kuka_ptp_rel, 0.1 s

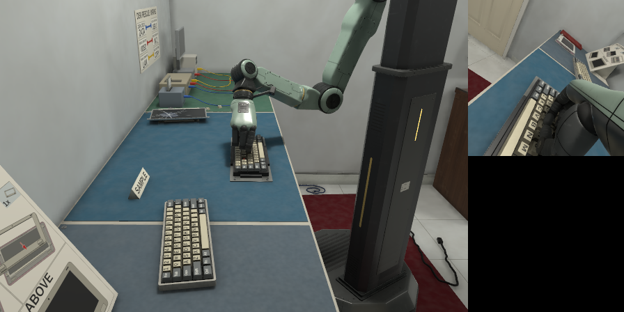R joints -78 15 101 34 -98 -57, 63 510 30, 0 0 -100, -83 56 0, 0, tips 22 46 129, 25 64 131, 8 52 90, -14 48 80. Torso joints 660. Base. Camera -861 1119 505, 78 -47 -41, -52 -86 0

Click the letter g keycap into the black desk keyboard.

PTP_REL {A1 0.01, A2 -0.10, A3 -0.07, A4 -0.01, A5 0.14, A6 -0.11}
SET_thumb({thumb_x 0.0, thumb_y -3.1, thumb_z -0.9})
SET_index({index_x 0.0, index_y -1.0, index_z -0.7})
